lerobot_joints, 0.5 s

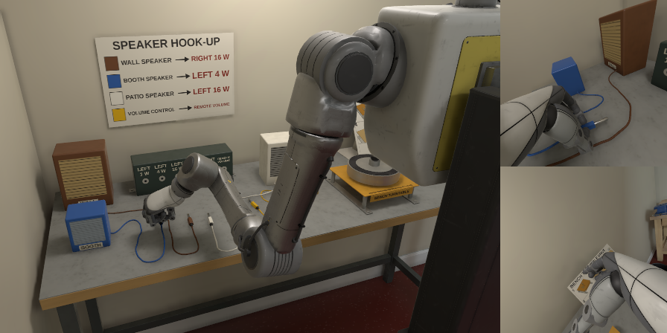R joints 16 58 14 137 -138 88 -66, 552 -312 461, 68 54 -50, 56 -82 -12, 104, tips 9 -10 133, 25 112 135, 7 113 135, -11 113 131. L joints 0 13 5 96 -23 -78 94, 506 515 34, 31 0 -95, -1 -100 0, 0, tips 18 -38 123, 20 -61 124, 7 -47 77, -11 -43 69. Torso joints 922. Base. Camera -482 576 675, 85 -29 -43, -32 -95 1
{"right_j1.pos": 16.3, "right_j2.pos": 57.6, "right_j3.pos": 14.4, "right_j4.pos": 137.4, "right_j5.pos": -137.8, "right_j6.pos": 88.2, "right_j7.pos": -66.1, "right_grip.pos": 100, "right_thumb_x.pos": 8.8, "right_thumb_y.pos": -10.0, "right_thumb_z.pos": 133.1, "right_index_x.pos": 24.9, "right_index_y.pos": 112.3, "right_index_z.pos": 134.9, "right_middle_x.pos": 6.5, "right_middle_y.pos": 112.7, "right_middle_z.pos": 135.3, "right_ring_x.pos": -11.4, "right_ring_y.pos": 113.1, "right_ring_z.pos": 131.3, "left_j1.pos": -0.1, "left_j2.pos": 13.0, "left_j3.pos": 4.9, "left_j4.pos": 95.8, "left_j5.pos": -23.4, "left_j6.pos": -78.2, "left_j7.pos": 93.5, "left_grip.pos": 0, "left_thumb_x.pos": 17.6, "left_thumb_y.pos": -38.5, "left_thumb_z.pos": 122.8, "left_index_x.pos": 19.6, "left_index_y.pos": -60.6, "left_index_z.pos": 123.9, "left_middle_x.pos": 6.7, "left_middle_y.pos": -47.0, "left_middle_z.pos": 77.0, "left_ring_x.pos": -10.9, "left_ring_y.pos": -43.3, "left_ring_z.pos": 68.8, "t1.pos": 921.8, "forward.pos": 0.0, "left.pos": 0.0, "turn_left.pos": 0.0}

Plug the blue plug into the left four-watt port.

{"right_j1.pos": 16.2, "right_j2.pos": 57.6, "right_j3.pos": 14.5, "right_j4.pos": 137.5, "right_j5.pos": -137.7, "right_j6.pos": 88.3, "right_j7.pos": -66.1, "right_grip.pos": 100, "right_thumb_x.pos": 8.8, "right_thumb_y.pos": -9.9, "right_thumb_z.pos": 133.1, "right_index_x.pos": 24.9, "right_index_y.pos": 112.2, "right_index_z.pos": 134.9, "right_middle_x.pos": 6.5, "right_middle_y.pos": 112.7, "right_middle_z.pos": 135.4, "right_ring_x.pos": -11.4, "right_ring_y.pos": 113.1, "right_ring_z.pos": 131.4, "left_j1.pos": 13.4, "left_j2.pos": 12.1, "left_j3.pos": 3.1, "left_j4.pos": 83.9, "left_j5.pos": -26.3, "left_j6.pos": -82.3, "left_j7.pos": 98.0, "left_grip.pos": 0, "left_thumb_x.pos": 19.2, "left_thumb_y.pos": -49.6, "left_thumb_z.pos": 118.7, "left_index_x.pos": 21.1, "left_index_y.pos": -51.0, "left_index_z.pos": 119.4, "left_middle_x.pos": 6.7, "left_middle_y.pos": -47.0, "left_middle_z.pos": 75.7, "left_ring_x.pos": -10.9, "left_ring_y.pos": -44.5, "left_ring_z.pos": 66.6, "t1.pos": 921.6, "forward.pos": 0.0, "left.pos": 0.0, "turn_left.pos": 0.0}
